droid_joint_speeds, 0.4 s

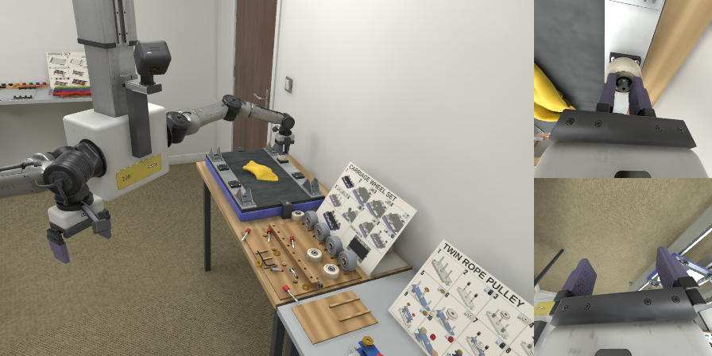R joints 150 74 -130 108 110 -103 31, 406 -448 399, 0 0 -100, 0 -100 0, 94. L joints 63 94 -88 49 109 -73 -87, 237 861 126, 0 0 -100, 63 78 0, 23. Torso joints 320. Base. Camera 1060 -832 932, -42 78 -46, 86 50 7

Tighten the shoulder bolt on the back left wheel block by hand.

[0.00, 0.00, 0.00, 0.00, 0.00, 0.00, 0.00, 0.00, -0.12, 0.00, 0.09, 0.00, 0.02, 0.03, 2.24, 0.75, 0.000, 0.000, 0.000, 0.000]
